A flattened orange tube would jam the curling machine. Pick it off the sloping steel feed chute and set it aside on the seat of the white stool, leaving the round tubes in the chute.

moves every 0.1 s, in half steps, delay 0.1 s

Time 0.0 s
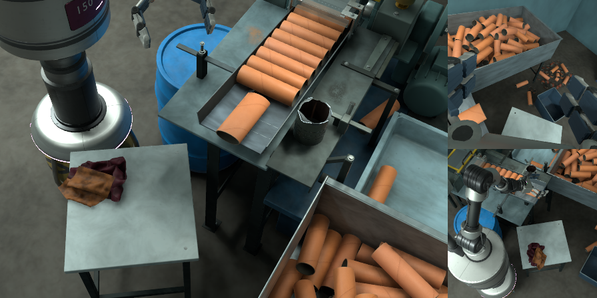C555 R486680444531546417406503467120e430579518

hold
R510512505501506502500
R525530510504514502500
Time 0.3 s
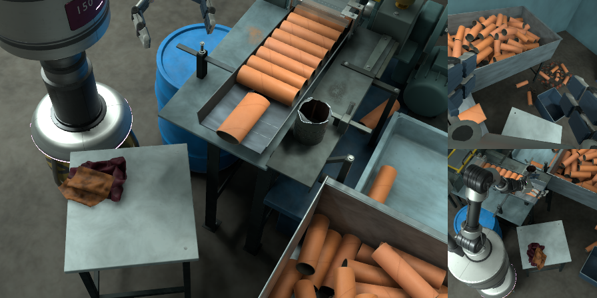C555 R486680444530547417406503467120e430579518

R545552519507524502500
R559568528508530503500
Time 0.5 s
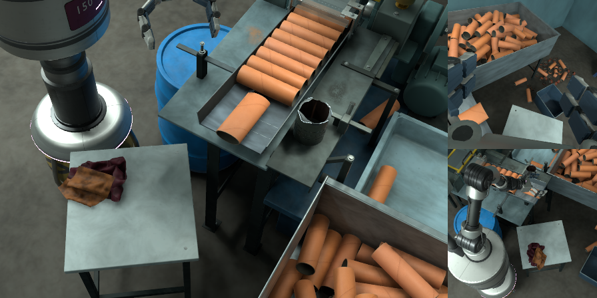C555 R489684445525548416404503473120e434581518

R566576536508534503500
R567576537510536502495
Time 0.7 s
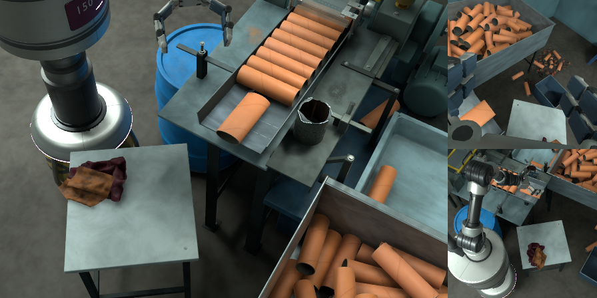C555 R495692448514551415401502485120e443587519

R567576537508536501500
R564574534507536502486
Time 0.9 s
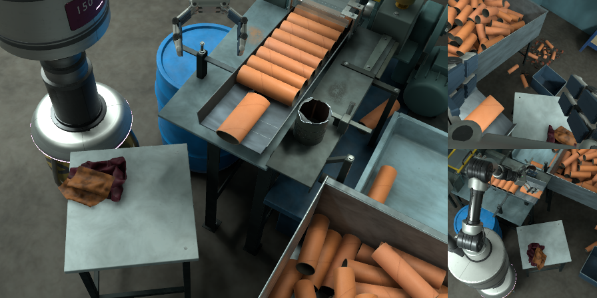C555 R503700452502554416400502499115e454596520

R563576536505538503500
R564576537504536502482
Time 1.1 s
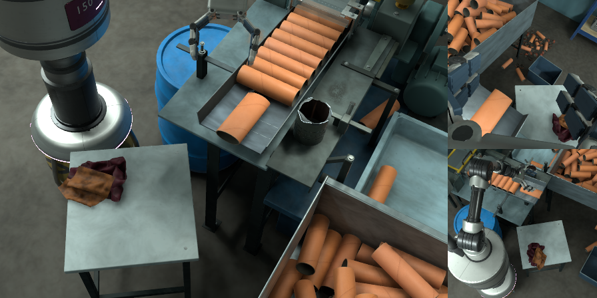C555 R509708456490556418401500513110e462606522

R564572537503534500500
R561564534502530499500
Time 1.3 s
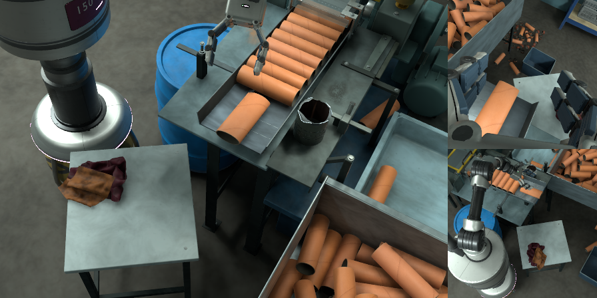C555 R516716460478556420403499526095e470619523

R553558531500526497500
R539548527500522497500
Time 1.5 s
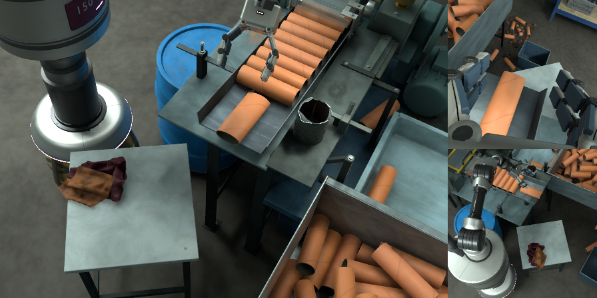C555 R522722464469557424407499537094e476634525

R527536522500516497500
R514518509
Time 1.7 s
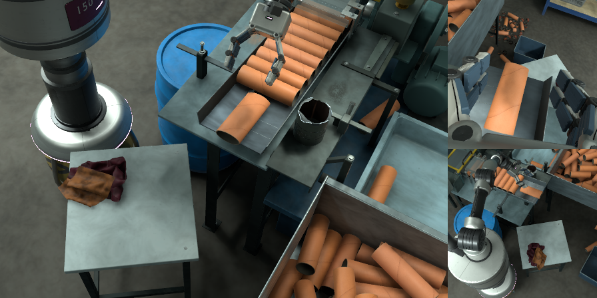C555 R525727467463557427410499544094e478647526

hold
hold
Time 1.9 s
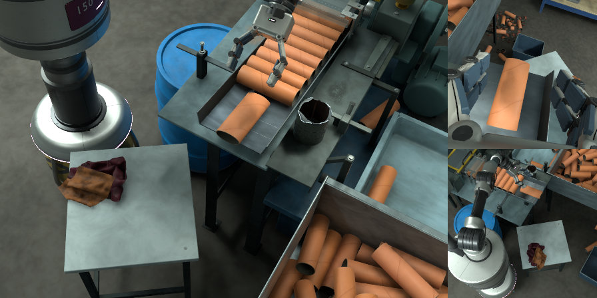C555 R526729467462557427411499546094e479654526

R502498499500500500500
hold
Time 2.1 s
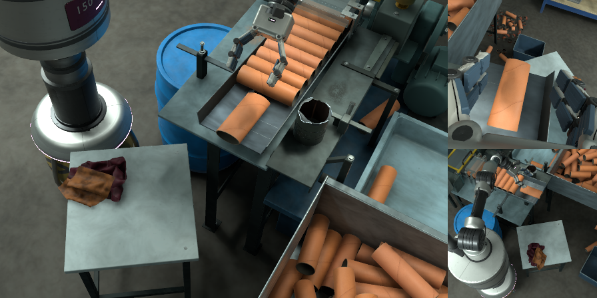C555 R526729467463557427411500545094e479653526

hold
hold
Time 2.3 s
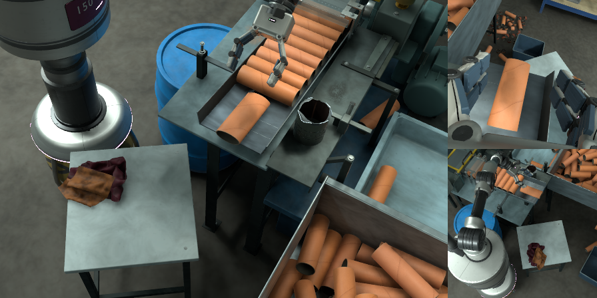C555 R526729467462557427411499546094e479654526

R502502499
R502514499e497512500
R500532500e501528502
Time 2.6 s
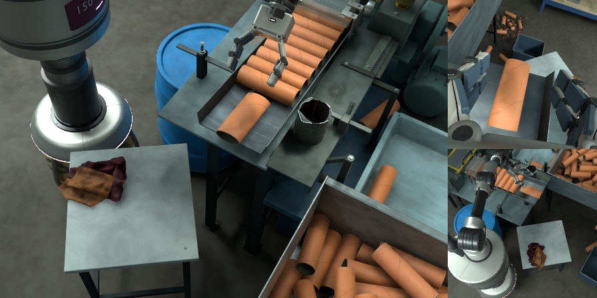C555 R526729467462557427411499546094e479654526

R498546501e498542501
R501548502e501546502
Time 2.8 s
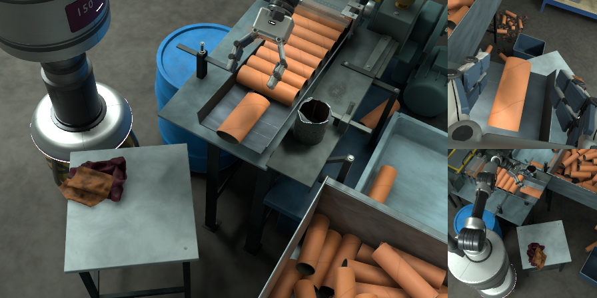C555 R526732467462557427411499546094e479657526

R503542500e500542503
R500530500e500532500
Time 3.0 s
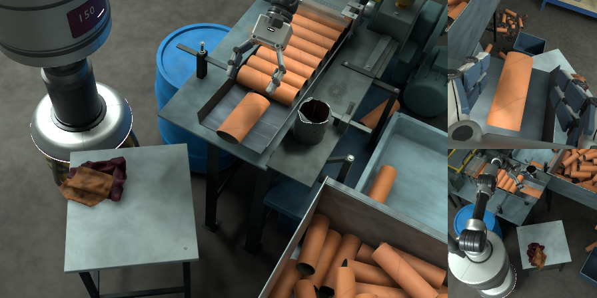C555 R526737467462557427411499545094e479662526

hold
hold
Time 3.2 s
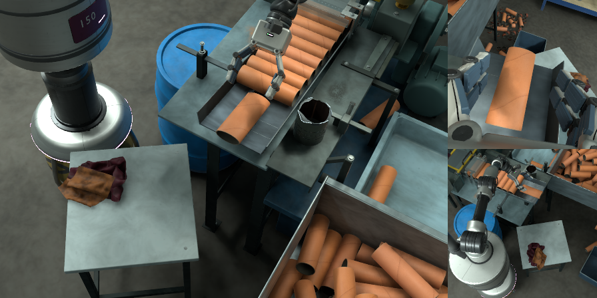C555 R526741467462557427411499545094e479666526

hold
hold
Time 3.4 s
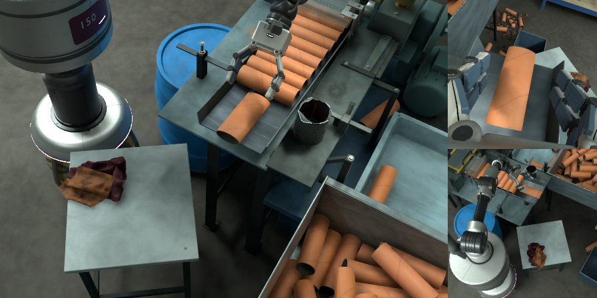C555 R526741467462557427411499546094e479666526

hold
R495520486
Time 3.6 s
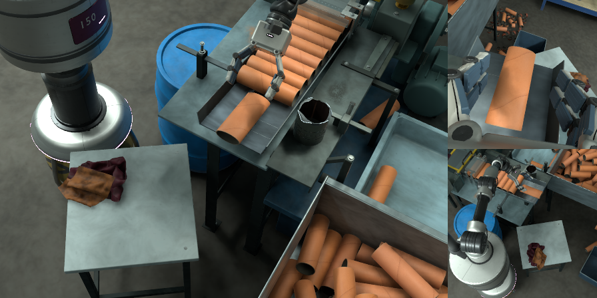C555 R526741467462557427411499546094e479666526

R488540471500500500497
R481556460
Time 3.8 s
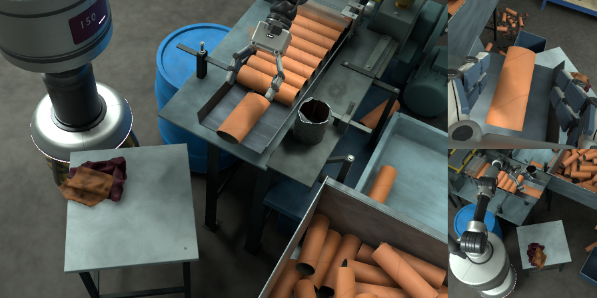C555 R526742467462557427411500546094e479667526

R480558459
R481552463
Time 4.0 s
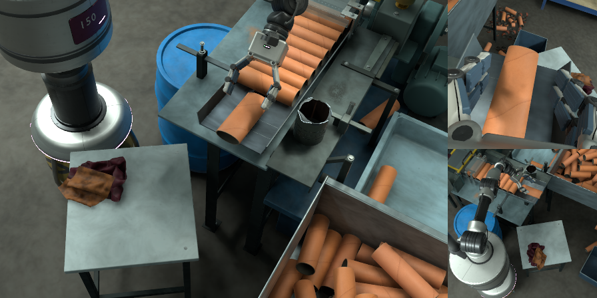C555 R524748462462557427411499546091e478671523

R485542468
R490530479
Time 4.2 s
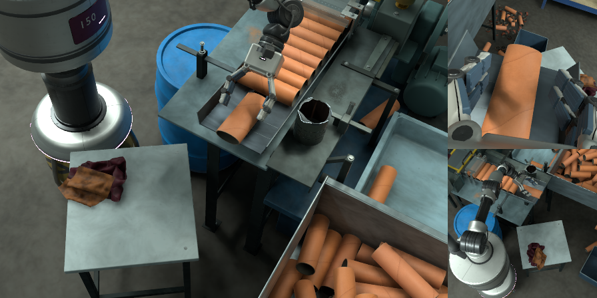C555 R522753458462557427411499546091e477675521

R494522487
R498510494
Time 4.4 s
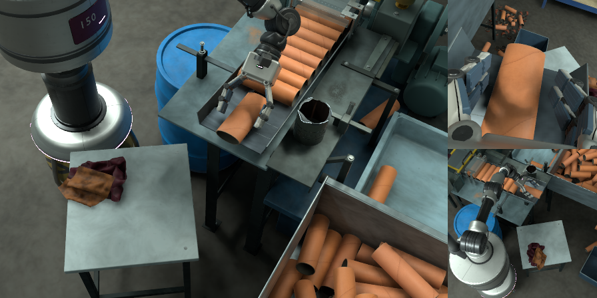C555 R521757456462557427411499546091e477678520

hold
R500498500
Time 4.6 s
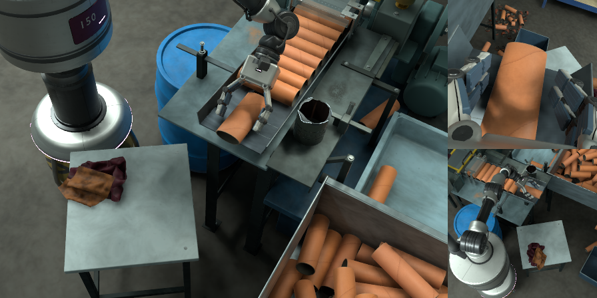C555 R520758455462557427411499546091e476680519

R500500500500500500472
hold
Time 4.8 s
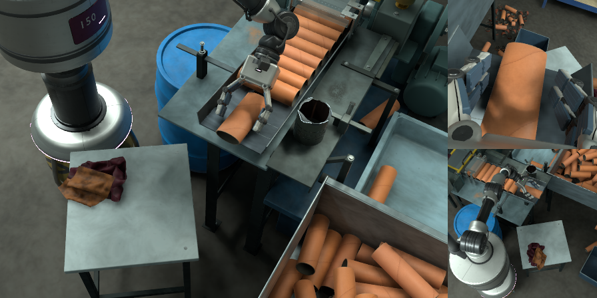C555 R520758455462557427411499546091e476679519

hold
hold
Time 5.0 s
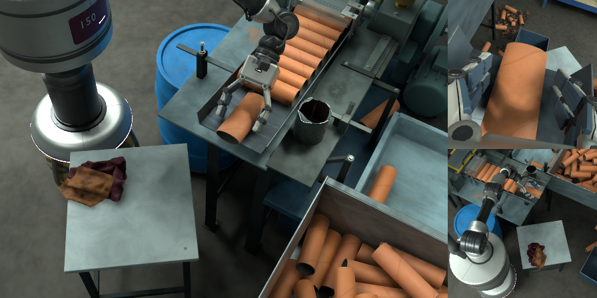C555 R520758455462557427411499546086e476680519

hold
hold
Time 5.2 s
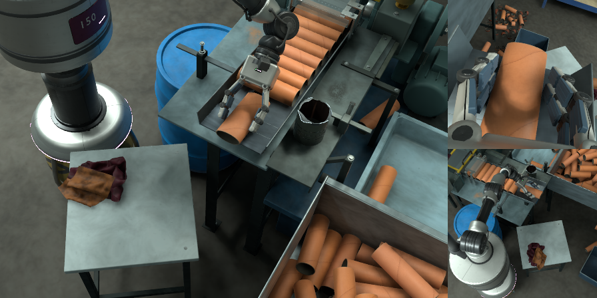C555 R520758455462557427411499546070e476680519

hold
hold
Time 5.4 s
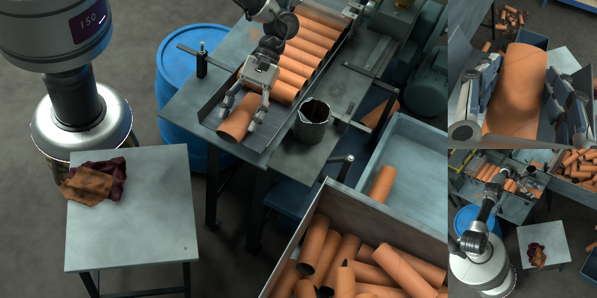C555 R520758455462557427411499546069e476679519

R500496500500500500490
R499476498
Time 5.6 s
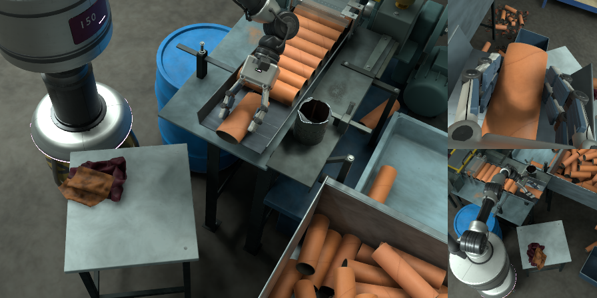C555 R520758455462557427411499546068e476679519

R498452494
R491430484
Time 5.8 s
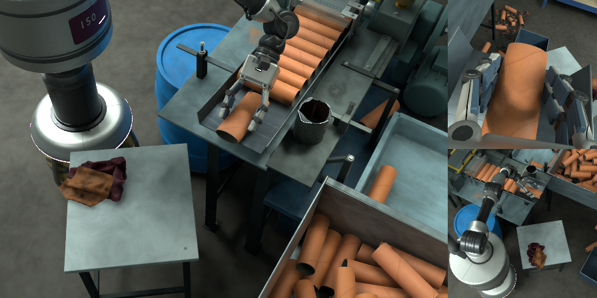C555 R520757455462557427411499546068e477677519

R484422472
R478430466
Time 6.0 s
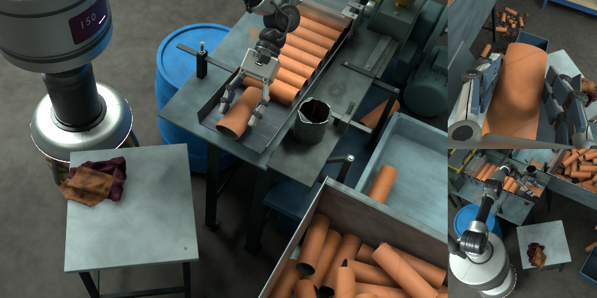C555 R520750453463557427411500545067e477669518

R480448467
R489472481
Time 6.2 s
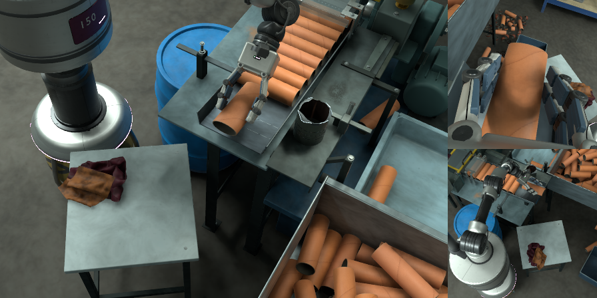C555 R518742450463557427411500545067e476660516

hold
R500500500
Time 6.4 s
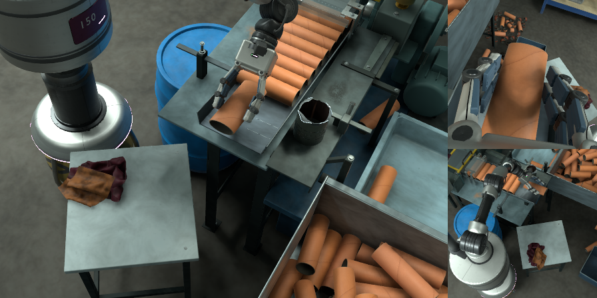C555 R516738447462558427411499546067e475656515

hold
R497500497
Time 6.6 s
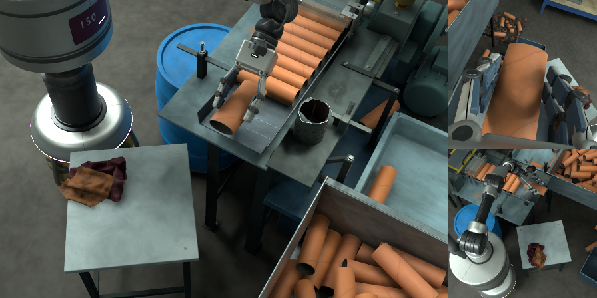C555 R516738447462557427411499546067e475656515

R489504478502496499500
R478508453500492497500
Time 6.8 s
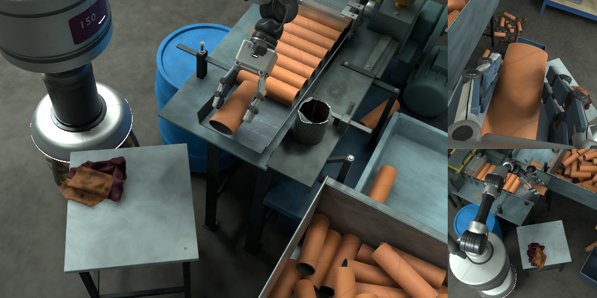C555 R516738447462557427411499546067e475656514

R462512429502488496500
R453514416500484494500
